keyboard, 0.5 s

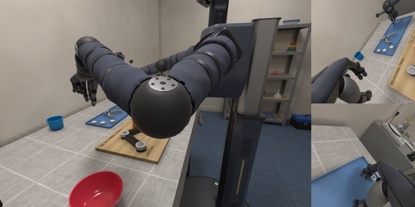R -277 377 1214, 0 100 0, -10 0 100, 58, tips 15 10 124, 24 83 125, 6 83 125, -10 41 66, -21 39 60. L -253 171 563, -8 99 11, 61 14 -78, 35, tips 15 -21 125, 24 -72 126, 6 -72 126, -10 -40 66, -21 -39 60. Base. Camera 1185, -1 32 95, 100 2 0

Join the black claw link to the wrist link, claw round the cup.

B 3 0 12.4
